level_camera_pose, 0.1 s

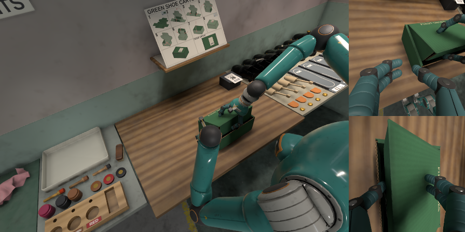R 185 681 625, -41 90 14, -51 -35 79, 75, tips 0 -49 145, 12 42 147, -12 45 146. L 67 638 497, 5 79 61, 97 -19 17, 18, tips 0 18 145, 12 -17 147, -12 -17 146. Base. Camera 824, -10 70 71, 99 14 0
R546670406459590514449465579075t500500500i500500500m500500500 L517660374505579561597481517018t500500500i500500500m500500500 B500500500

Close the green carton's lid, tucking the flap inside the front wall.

R547672407458589516451462578060t500503500m500496500
